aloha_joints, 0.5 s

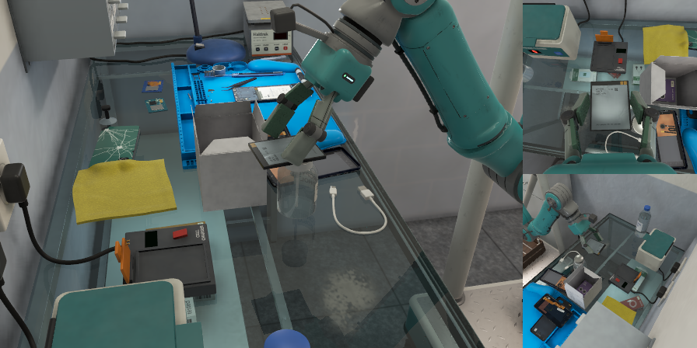R joints -5 11 133 3 -107 1, 829 63 161, 60 11 -79, 13 -99 -4, 66. Camera 960 638 496, -15 -82 -55, -98 18 0
[-0.095, 0.191, 2.326, 0.056, -1.860, 0.013, 0.69]

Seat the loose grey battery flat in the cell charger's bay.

[-0.201, 0.292, 1.974, -0.107, -1.607, 0.132, 0.65]
